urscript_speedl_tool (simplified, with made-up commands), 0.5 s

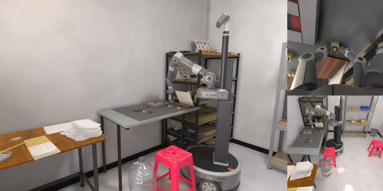R 369 449 2173, 15 99 -3, 54 -6 84, 23, tips 0 -25 176, 30 124 157, 0 21 179, -30 124 157. Base. Camera 491, 0 17 99, 100 1 0

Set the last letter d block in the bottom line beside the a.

speedl(in_tool([-0.002, 0.003, -0.034, -0.01, 0.00, -0.09]), a=5)
rq_move(243)
set_thumb([0.000, 0.001, -0.001])
set_index([0.000, -0.024, 0.018])
set_middle([0.000, -0.010, -0.003])
set_ring([0.000, -0.025, 0.020])
set_base([0.000, 0.000, 0.000])
